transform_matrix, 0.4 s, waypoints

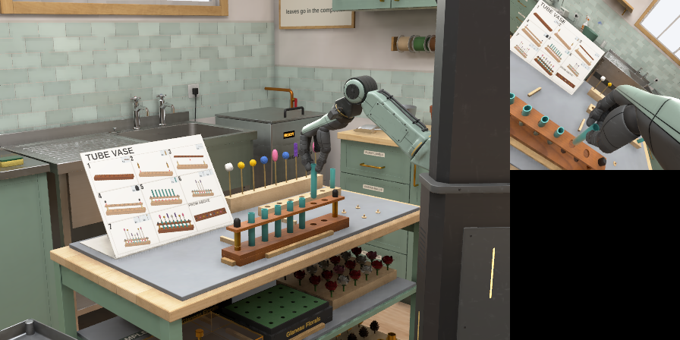R 344 316 217, 5 5 -100, 71 70 7, 7, tips 20 43 148, 31 69 150, 8 70 150, -14 51 67. Base. Camera -1382 484 592, 98 0 -22, 0 -100 -1
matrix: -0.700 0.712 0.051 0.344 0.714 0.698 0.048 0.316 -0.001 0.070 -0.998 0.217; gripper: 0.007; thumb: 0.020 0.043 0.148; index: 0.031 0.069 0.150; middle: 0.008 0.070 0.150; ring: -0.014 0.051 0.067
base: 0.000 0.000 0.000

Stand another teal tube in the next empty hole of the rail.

matrix: -0.701 0.712 0.047 0.343 0.713 0.699 0.050 0.316 0.003 0.069 -0.998 0.213; gripper: 0.000; thumb: 0.021 0.053 0.146; index: 0.030 0.064 0.149; middle: 0.008 0.065 0.148
